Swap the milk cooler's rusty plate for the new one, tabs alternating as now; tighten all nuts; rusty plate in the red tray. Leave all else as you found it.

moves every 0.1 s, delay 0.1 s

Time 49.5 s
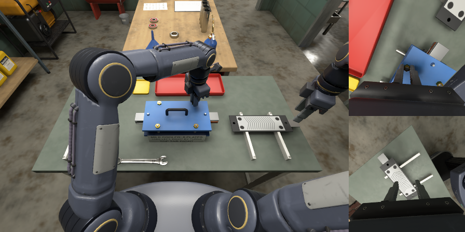C555 R604613331500600500450500413045e577535260 L518632360500600500551500414016e465550307 E500555

L499499499500444500500
L499499499500444500500
L499499499500444500500
L499499499500444500500
L499499499500444500500e517499489
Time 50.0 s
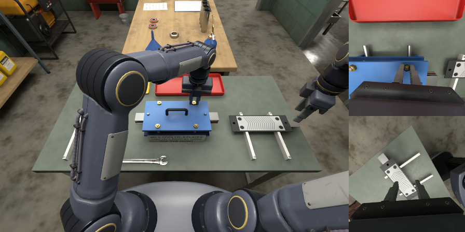C555 R604613331500600500450500413045e577535260 L518632360500600500600500502016e471548302 E500555

L499499499500445500500
L499499499500444500500
L499499499500448500500
L499499499500467500500
hold
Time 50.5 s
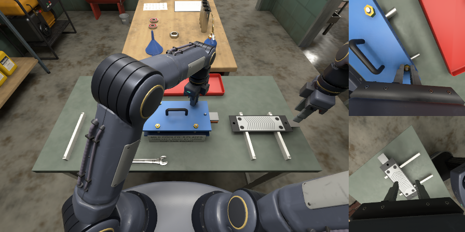C555 R604613331500600500450500413045e577535260 L518632360500600500550500587016e479548297 E500555

hold
hold
L499499499500500500513
hold
hold
hold
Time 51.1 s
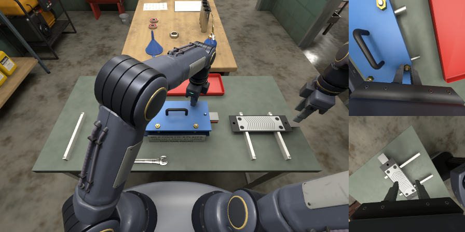C555 R604613331500600500450500413045e577535260 L518632360500600500541500591025e480548296 E500555

hold
hold
L499495499
L499486499
L499480499501511500503
L499479498500531500500
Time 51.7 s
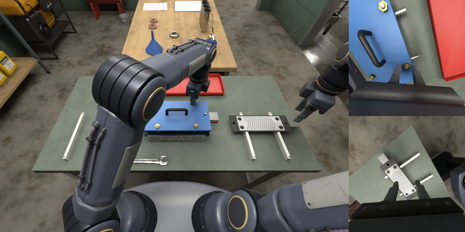C555 R604613331500600500450500413045e577535260 L518629360500600500543500590029e479547296 E500555

L499481496500545500500
L499484493500549500500
L499486489500550500500
L499490487500550500500
L499493484500549500500
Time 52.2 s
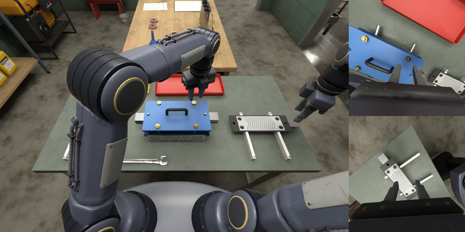C555 R604613331500600500450500413045e577535260 L518620357500600500596500528032e472544296 E500555

L499496481500550500500
L499498479500550500500
L499499478500549500500
L499499477500549500500
L499499477500550500500
